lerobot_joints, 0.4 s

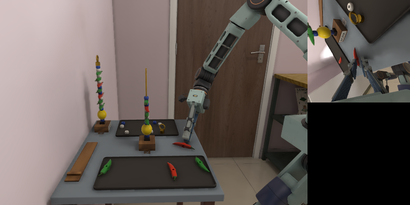R joints 73 47 18 108 35 52 -52, 384 -237 793, 39 58 -72, -40 -59 -70, 16. Torso joints 286. Camera 598 501 1170, -10 -95 -30, -99 11 0
{"j1.pos": 72.8, "j2.pos": 46.8, "j3.pos": 17.9, "j4.pos": 108.1, "j5.pos": 34.9, "j6.pos": 52.2, "j7.pos": -52.1, "grip.pos": 11, "t1.pos": 285.9}

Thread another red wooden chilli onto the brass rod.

{"j1.pos": 67.2, "j2.pos": 40.5, "j3.pos": 15.5, "j4.pos": 111.5, "j5.pos": 32.3, "j6.pos": 47.0, "j7.pos": -46.2, "grip.pos": 16, "t1.pos": 285.9}
